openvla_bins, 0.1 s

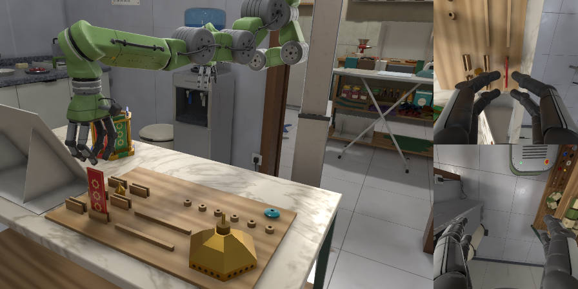R -47 -321 1733, -3 94 35, -33 32 -89, 126, tips 18 -74 147, 18 74 147, -18 74 147, -18 -74 147. L -289 26 780, -3 94 35, -48 29 -83, 17, tips 19 17 146, 18 -17 146, -18 -17 146, -18 16 146. Base. Camera 1315, 3 -94 -35

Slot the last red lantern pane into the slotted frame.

128 128 128 128 128 128 255 128 128 128 128 128 128 128 128 128 128 128 128 128 130 129 128 128 128 36 128 128 128 128 128 128 128 128 128 128 128 128 128 128 128
